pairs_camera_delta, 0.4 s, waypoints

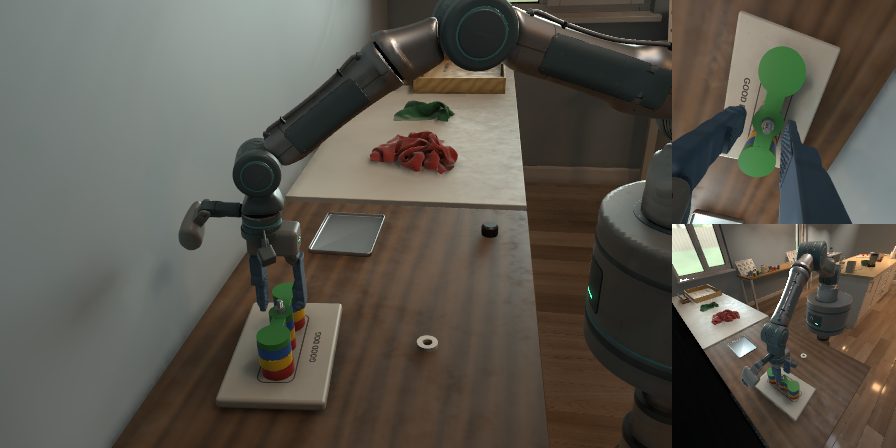R -118 133 1094, 1 89 46, -99 -4 10, 47. Base. Camera 725, -6 -89 -45

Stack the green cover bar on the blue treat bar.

position x=+71 y=-30 z=-12 rotation rx=-0.3 ry=-2.8 rz=-0.4 | base forward=+0 left=+0 turn_left=+0.0
